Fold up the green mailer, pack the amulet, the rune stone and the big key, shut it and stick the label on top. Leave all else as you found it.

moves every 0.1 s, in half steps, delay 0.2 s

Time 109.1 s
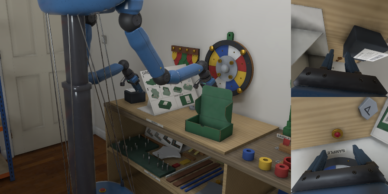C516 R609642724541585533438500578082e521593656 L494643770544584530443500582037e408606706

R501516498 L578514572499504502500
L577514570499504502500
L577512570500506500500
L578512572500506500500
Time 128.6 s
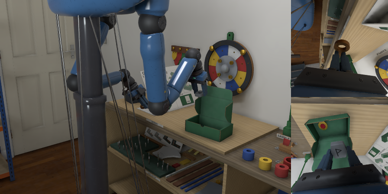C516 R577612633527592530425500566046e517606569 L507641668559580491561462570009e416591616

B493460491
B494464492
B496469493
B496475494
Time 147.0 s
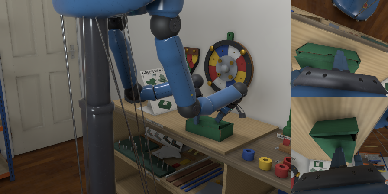C516 R594646624471584547433517428000e545600551 L566646624508599509427500568000e482605625

R498520499
R500514500
R502508501 L503502503
R502486501
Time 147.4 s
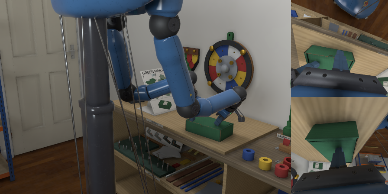C516 R594649624471583547433518428000e545600551 L561642620512598513427500568000e478605624

R500464500
R500468500
hold
hold
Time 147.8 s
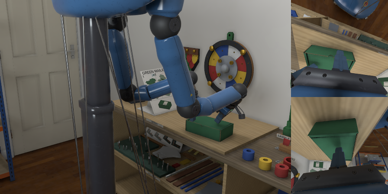C516 R594644624471584547433517428000e545600551 L562642621512599513427500568000e479605625

R500498500
hold
hold
hold
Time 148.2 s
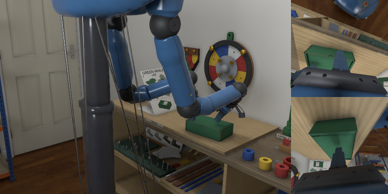C516 R594644624471584547433517428000e545600551 L562642620512598513427500568000e479605624

hold
R498498499 L498500499
R497498497
hold
hold
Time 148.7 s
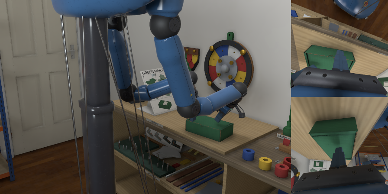C516 R594643624471584547433517428000e545600551 L562642620512598513427500568000e478605624

R501498496 L495500503497500500538
R515496473 L474500530481500507500
R528496448 L451500561464500514500
R535496438 L439500572455500506500
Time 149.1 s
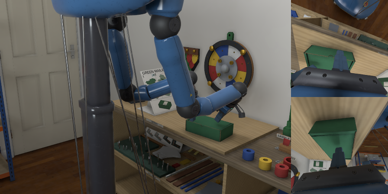C516 R594643622471584547433517428000e545601550 L560642621511599510427501568000e477605626

R536494436 L440500570454498495500
R536494436 L442500569456494486500
R532494441 L443498567459490481500
R520496464 L444498565461488475500
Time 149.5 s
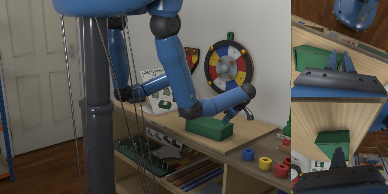C516 R602642609471584547433517428000e547600546 L548642637510597476427523564036e467606628

L446500564464488472500
R500500500 L447502562469486466500
L451502561474484462500
R500500500 L452502556481482460500
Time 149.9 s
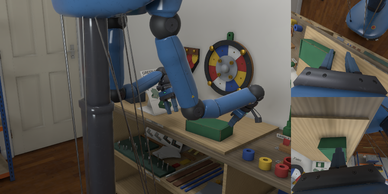C516 R606641602471583547433517428000e549600545 L536642651532581451430555546038e461606623

L455500553487482460500
L457500550491480458500
L457502550495476456500
L461504549499476457500
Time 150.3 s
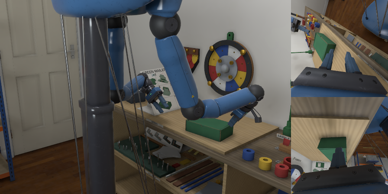C516 R606641602471584547433517428000e549600545 L525641664561559447447580528038e462606619

L464502545505478460500
L464502545508476460500
L465502541508476462500
L479500524504486477500
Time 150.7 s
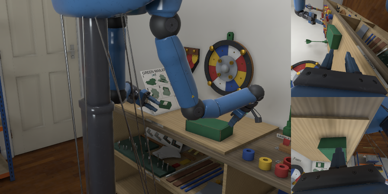C516 R606641602471584547433517428000e549600545 L517641674586534461472594522038e465606619

L494500508501496493500
hold
hold
hold
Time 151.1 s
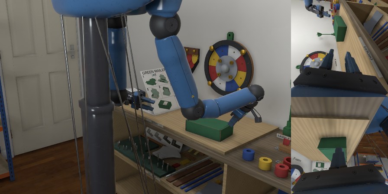C516 R606641602471584547433517428000e549600545 L513642679593522470484596522038e465606620

B500501500
B500504500
B499509500
B498514500
B497520500
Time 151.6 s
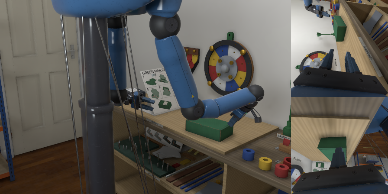C516 R605642603471583547433517428000e548600547 L512641680593523470484596522038e464606621

B496527500
B495532500
B495536500
B494540500
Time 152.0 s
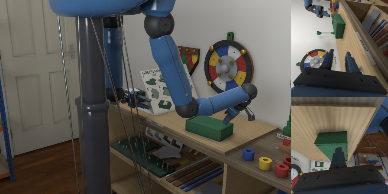C516 R598642612471584547433517428000e541600555 L505641689593523470484596522038e457606630

B494545500
B493548500
B493551500
B493552500
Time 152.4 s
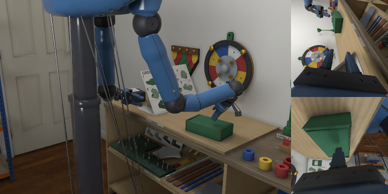C516 R586642628471584547433517428000e529600571 L493641704593523470484596522038e445606646

B493554501
B492555501
B492555500
B492555500
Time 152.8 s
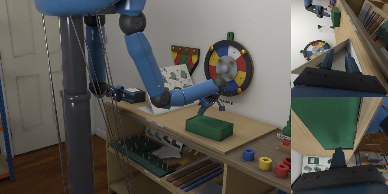C516 R571641647471584547433517428000e514600590 L478642724593523470484596522038e430606665

B492553500
B492552500
B493549500
B494546500
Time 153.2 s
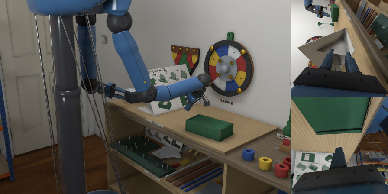C516 R556641666471584547433517428000e499600609 L463642743593522470484596522038e415606684

B494542500
B495539500
B495534500
B496529500
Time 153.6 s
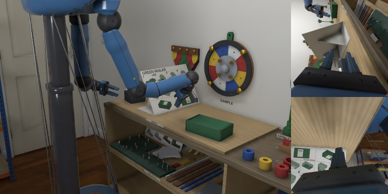C516 R544641682471584547433517428000e487600625 L451642758593522470484596522038e403606699

B497523500
B498517500
B498512500
B499506500
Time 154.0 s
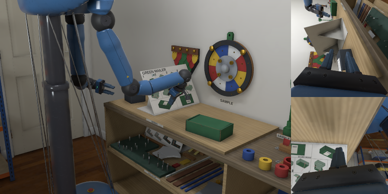C516 R537641691471584546433517428000e480600633 L444642767593522470484596522038e397606708

hold
hold
L516500537500502500500
L529502577498504499500
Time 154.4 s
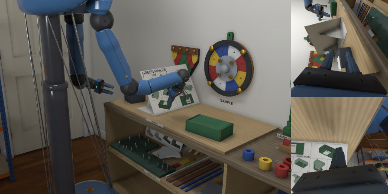C516 R536641691471584547433517428000e479600634 L443642768593523470484596522038e396606709

L532504595498506499500
L532506595497506500500
L533504594497506500500
L534502589498506499500
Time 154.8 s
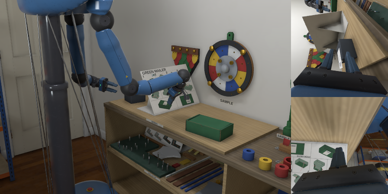C516 R536641692471584547433517428000e479600634 L450642786592521466486597521038e395605730

L533502588
L529502583500504500500
L518502552
hold
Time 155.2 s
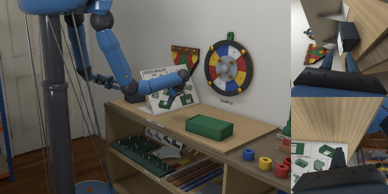C516 R536641691471584547433517428000e479600634 L457643806590520462488597521038e399596757

hold
hold
hold
L500500500
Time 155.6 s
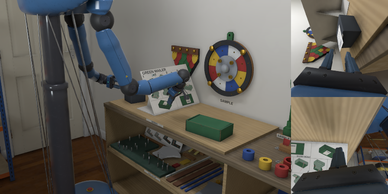C516 R536641691471584547433517428000e479600634 L458643808590520461488597521038e399595760

L503502500
L523508485
L547516469498502499500
L548516468
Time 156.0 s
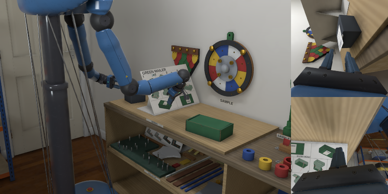C516 R536641692471584547433517428000e479600634 L460644807590520462487597521038e400595759

L537512479
L529508485
L523508488499500502462
L514506493
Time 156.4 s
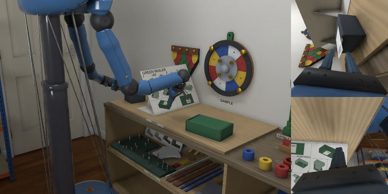C516 R536641691471584547433517428000e479600634 L469647801590519461488597521038e403596756

L505502497
hold
hold
hold
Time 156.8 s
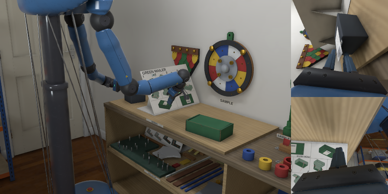C516 R536641691471584547433517428000e479600634 L471648800590520460487597520012e404596756

L499504502502500501500
L495504503
L490494505
L481476510
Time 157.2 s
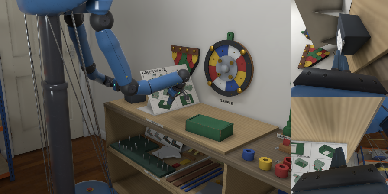C516 R536641691471584547433517428000e479600634 L471646800590519460489597520000e404596756

L471458512
L472452508
L475452508
L485468505
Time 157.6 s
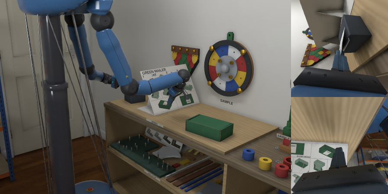C516 R536641692471584547433517428000e479600634 L466639803590520461487597520000e401598752

hold
hold
hold
hold
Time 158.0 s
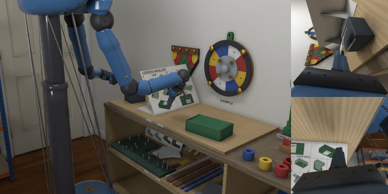C516 R536642691471584547433517428000e479600634 L464635803590520460487597520000e401599751

hold
R532500527481502489540 L470494483500492500500
R568500556463506479540 L440488465498484499500
R579498567455506475540 L430486459498480499500
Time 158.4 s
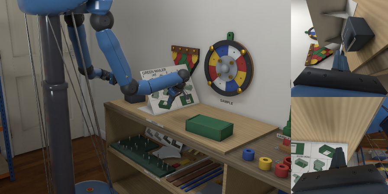C516 R539642694474587542433515427000e482599637 L462634802590520462487597520000e399600748

R578500566455506475540 L430486459498480499500
R575500564458506475540 L433488461498482496500
R569498558463506476540 L437488462498482496500
R546496539473504482540 L436488461498482499500
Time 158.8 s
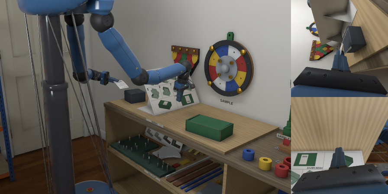C516 R556642708492599512432503427000e495586655 L447632793595519477485597517000e395605729

R520498514489502491540 L433488461498482499500
R503500500497502497527 L452490470498488499500
L480494486
L497498497
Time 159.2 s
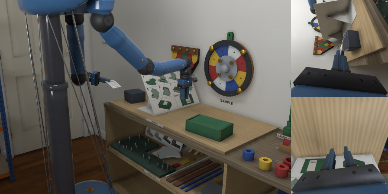C516 R562642713500600500430500429042e500579663 L434629786598518489484598514000e395606716

hold
hold
hold
hold
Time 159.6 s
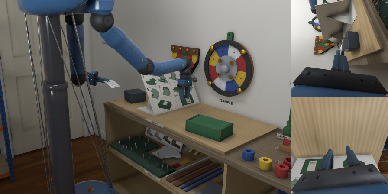C516 R562642713500600499430500429042e500579663 L433629786598518489484598514000e395606716

hold
hold
R501500498
hold
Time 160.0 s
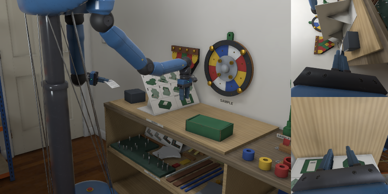C516 R562642713500600500430500429042e500579663 L433629785598518488484598514000e395606716

hold
R498498499
hold
hold
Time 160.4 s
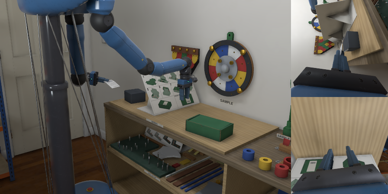C516 R562642713500600500430500429042e500579663 L433629786598518488484598514000e395606716

R500500500 B500496500
B499488500
B498480500
B498473500
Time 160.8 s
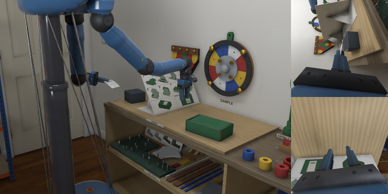C516 R563641712500600499430499429042e501579661 L434629784598517488484598514000e396606714

B498467500
B498461500
B497455500
B496451500
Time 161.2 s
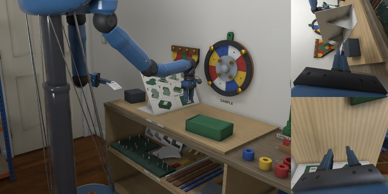C516 R569641698500600499430500429042e507579648 L440629771598517488484598514000e402606701

B496447499
B496444499
B496441500
B496439500
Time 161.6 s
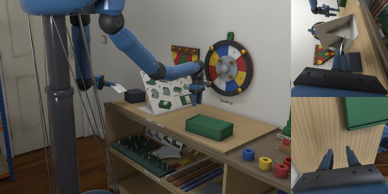C516 R579641677500600499430500429042e517579627 L451629750598517488484598514000e413606680

B496438500
B496439500
B496440500
B496441499
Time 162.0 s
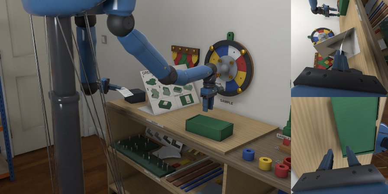C516 R592642652500600500430500429042e529579602 L463629725598518488484598514000e425606656

B496444499
B497448500
B497453500
B497457500
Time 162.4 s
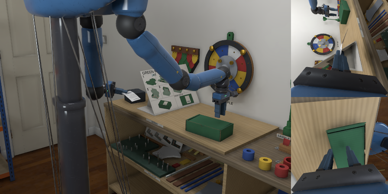C516 R603642629500600500430500429042e540579580 L474629702598518488484598514000e436606633

B497463500
B498469500
B499476500
B499483500
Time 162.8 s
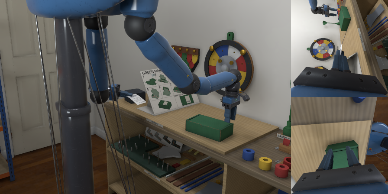C516 R610642614500600500430500429042e548579564 L482629687598518488484598514000e443606618

B499490500
hold
L497502503
hold
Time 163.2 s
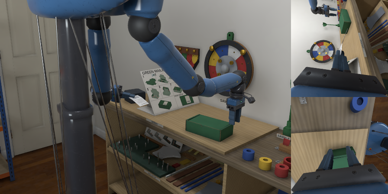C516 R613642609500600500430500429042e550579560 L484629682598518488484598514000e445606613

hold
hold
hold
hold
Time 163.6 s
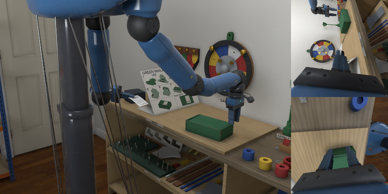C516 R612642610500600499430500429042e550579560 L484629683598517488484598514000e445606613

hold
hold
R498476509500498500500 L540504490
R497456516 L583508476
